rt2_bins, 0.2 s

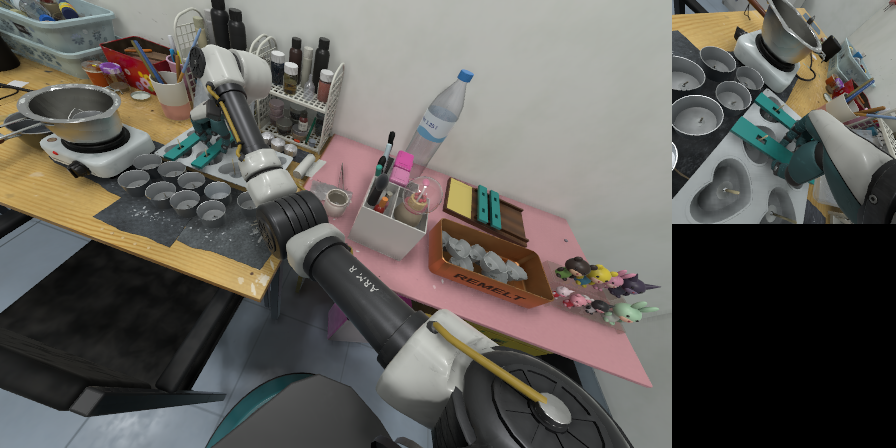R 786 -172 27, 3 -4 -100, 77 64 0, 12, tips 15 27 124, 15 65 125, 7 44 65, -10 42 58, -22 41 52. Base. Head -38 36. Camera 231 -56 429, 39 -50 -78, -57 -79 22

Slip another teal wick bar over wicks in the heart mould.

0 128 128 128 128 128 128 214 128 125 128 128 131 128 128 128 128 128 128 128 128 128 128 128 128 128 128 128
